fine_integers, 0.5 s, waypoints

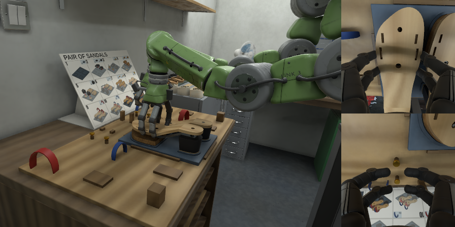R 609 -141 64, 21 0 -98, 1 100 0, 22, tips 19 -20 130, 18 18 130, -18 19 130, -18 -19 130. L 464 47 70, 0 0 -100, -2 -100 0, 78, tips 19 48 147, 18 -46 146, -18 -43 146, -18 44 145. Base. Camera 155 671 365, 36 -87 -33, -91 -41 7
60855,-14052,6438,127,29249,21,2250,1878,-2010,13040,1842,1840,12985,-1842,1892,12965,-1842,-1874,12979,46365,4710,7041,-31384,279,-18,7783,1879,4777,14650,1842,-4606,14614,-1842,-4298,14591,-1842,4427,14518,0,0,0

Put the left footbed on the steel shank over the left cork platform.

61315,-14315,5983,113,29115,-55,2561,1876,-2092,13092,1842,2080,13066,-1842,2148,13044,-1842,-2130,13058,46315,4730,7089,-31397,281,-9,6329,1862,2068,14259,1842,-248,13571,-1842,-123,13526,-1842,-82,13297,0,-2,1
